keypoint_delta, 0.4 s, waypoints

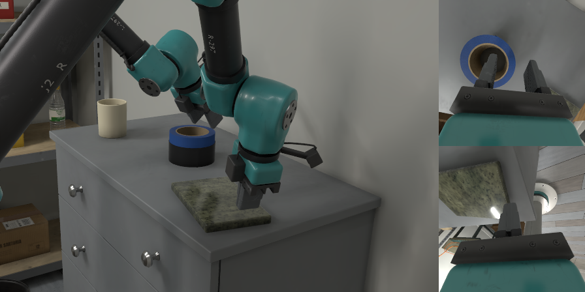R 67 382 861, -9 97 24, 36 26 -90, 0. L -17 332 1224, 38 84 39, 74 -2 -67, 50. Camera 1299, 1 31 95, 100 -4 0

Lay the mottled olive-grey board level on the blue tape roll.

L502429504485515457497520469
